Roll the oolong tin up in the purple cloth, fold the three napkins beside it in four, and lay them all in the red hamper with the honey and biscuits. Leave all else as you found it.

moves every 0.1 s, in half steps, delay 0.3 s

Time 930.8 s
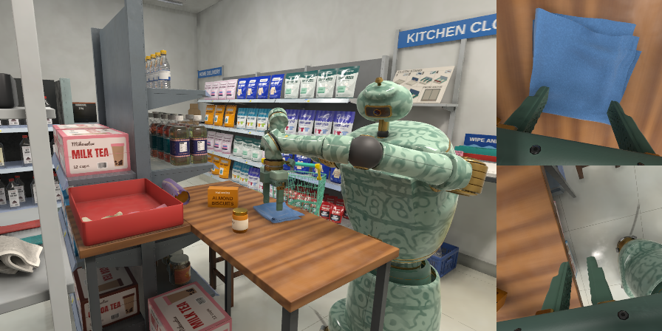C511 R524568565488599505583507555021e544547625 L522587496500600500544500410076e579531450

L501518502
L501514502
L501508502
hold
L502502499500500500497
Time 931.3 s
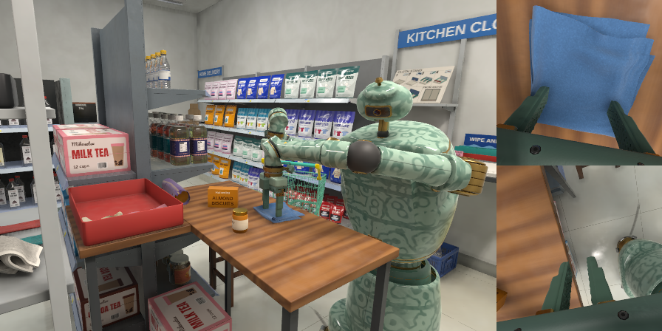C511 R524568565488599505583507555021e544547625 L522592497500600500544500410076e578534451

hold
hold
L500498500
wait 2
L502498499500500500503
hold
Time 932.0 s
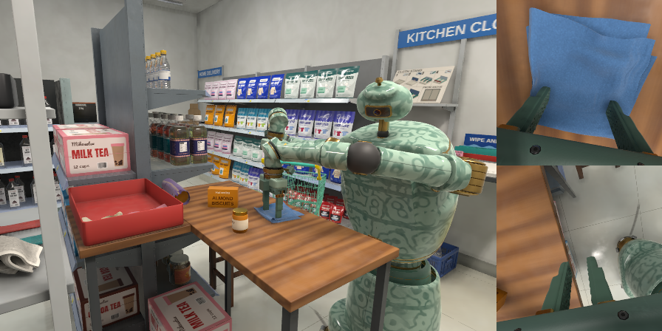C511 R524568565488599505583507555021e544547625 L522593497500600500544500410073e578535450

L502500499500500500497
L501502497
L502502495500496500500
L504500490500488500500
L509500484500482500500
